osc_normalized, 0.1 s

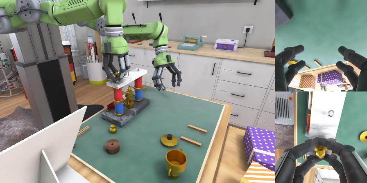R 554 -71 202, 0 0 -100, 99 16 0, 0, tips 19 -8 146, 18 -1 143, -18 6 147, -18 -2 144. L 670 152 113, 38 -21 -90, 48 88 0, 68, tips 18 42 146, 18 -42 146, -18 -42 147, -18 42 146. Base. Camera 935 -497 424, -50 74 -45, 83 56 -1

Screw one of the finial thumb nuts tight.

[0.002, 0.001, 0.001, -0.002, 0.000, -0.022, 0.99, 0.000, 0.000, 0.000, 0.000, 0.000, 0.000, 0.000, 0.000, 0.000, 0.000, 0.000, 0.000, 0.000, 0.000, 0.000, 0.000, 0.000, 0.000, -0.07, 0.000, 0.000, 0.000, 0.000, 0.000, 0.000, 0.000, 0.000, 0.000, 0.000, 0.000, 0.000, 0.000, 0.000, 0.000]
